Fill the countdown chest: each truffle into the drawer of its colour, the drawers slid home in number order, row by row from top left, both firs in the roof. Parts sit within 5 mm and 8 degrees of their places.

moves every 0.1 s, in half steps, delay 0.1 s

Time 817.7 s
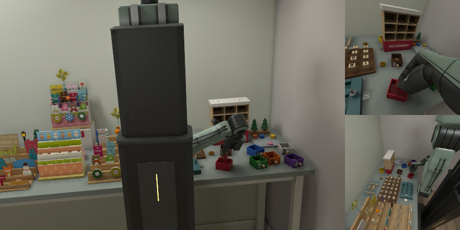C519 R552671609465591524556500583000t519546649i522566651m508552581r487550572e478649576

R496548498
R498538498
R500522498
R500506500
hold
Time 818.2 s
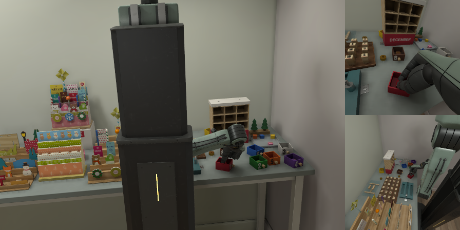C519 R552682609465591524556500583000t519546649i522566651m508552581r487550572e475649576

hold
Rm500500501r500500501
Rt501502499i501498499m500500503r500499502
Rt501498500i500502499m500500506r500499505
Rt500496500i499504500m500500507r500499506
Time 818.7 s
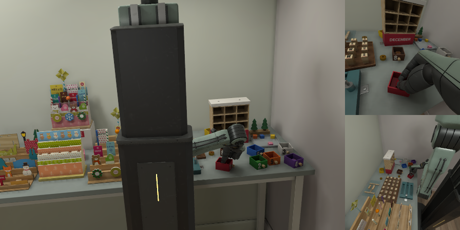C519 R552682609465591524556500583000t519546649i522566651m508552582r487550573e474649576

Rt500496500i499505500
Rr500500503
R500498500t500497500i500502500
R500488500
R500478500t500496501
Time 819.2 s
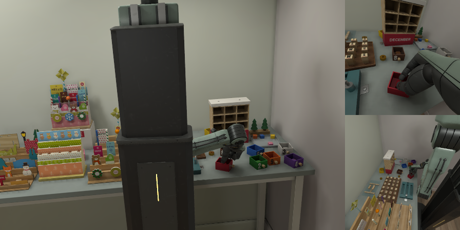C519 R552682609465591524556500583000t520544648i522569650m508552589r487549580e475649576

R504472504t500499500
R514472514
R533482533500504502500t500501500
R553490553500510504500
R566496564502518508500
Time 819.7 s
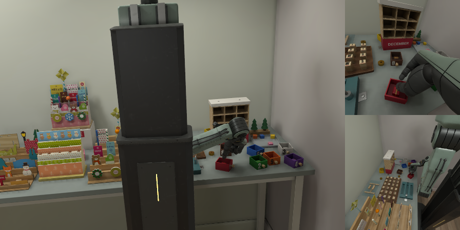C519 R555675613465591524557500582001t519541648i522571650m508552589r487549580e479649576

R570500568504524510500
R572502570504528508500
R572502570506530508500
R572504570506532510500
R570504570506532510500
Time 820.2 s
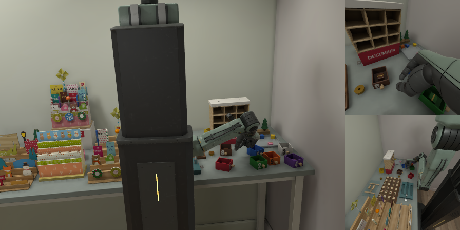C519 R574675632463587534573504568001t519542649i522571650m508552589r487549580e494648578

R572504570508532508500
R572504570508532506500
R570504568508532506500
R570504568508532506500
R570504570508530506500
